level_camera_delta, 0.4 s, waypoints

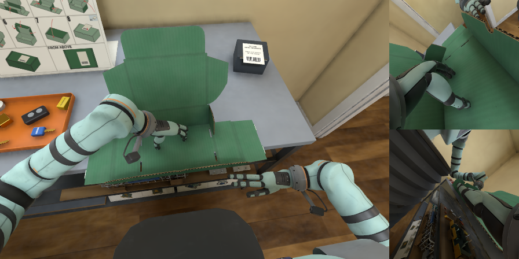R 171 516 110, -54 84 3, -84 -54 4, 25, tips 46 87 62, 23 120 82, 4 129 85. L -60 470 229, 0 100 1, -92 1 -40, 68, tips 12 1 104, 17 -80 105, 3 -79 104. Base. Head -8 50. Camera 1304, 2 86 50, 100 -2 0

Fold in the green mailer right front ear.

R528492504499501468499t501500500i499500500m500499500 L498508500499501500499t501499500i500500501m500500501 B501500500
